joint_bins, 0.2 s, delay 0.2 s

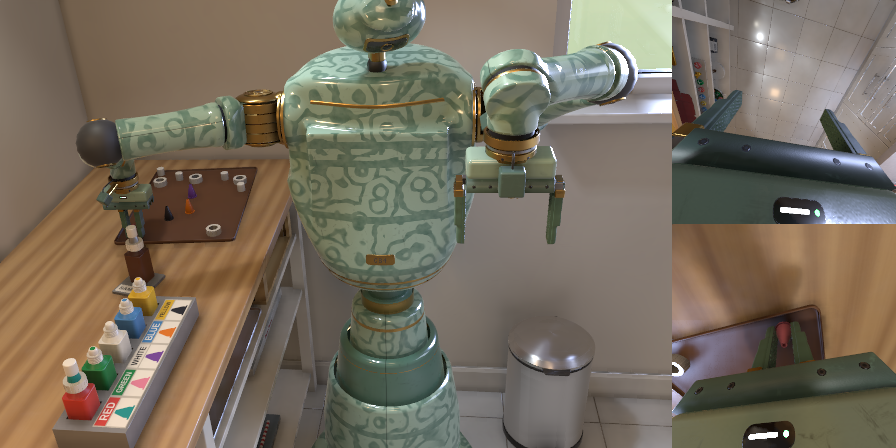R joints 104 58 109 108 -64 -76 33, -35 -615 904, 1 -1 -100, 5 -100 1, 20. L joints 131 29 -108 71 162 -124 83, 534 207 1240, 0 0 -100, 0 100 0, 110. Torso joints 351. Base. Camera 1401 110 1746, -86 -14 -49, -12 99 -6

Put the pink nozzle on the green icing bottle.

132 109 105 141 127 105 144 39 127 128 128 128 127 129 128 255 129 128 128 128
